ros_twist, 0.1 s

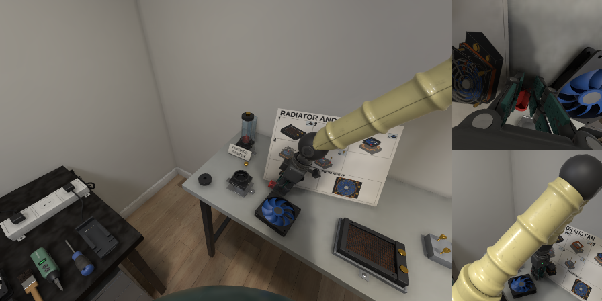R 597 -197 24, 10 20 -97, -89 45 1, 21. Base. Camera 135 3 587, 77 4 -64, 5 -100 0

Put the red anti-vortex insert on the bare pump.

twist: {linear: {x: -0.011, y: -0.006, z: 0.069}, angular: {x: 0.00, y: 0.00, z: 0.00}}
gripper: {position: 0.000}
cmd_vel: {linear: {x: 0.000, y: 0.000}, angular: {z: 0.00}}
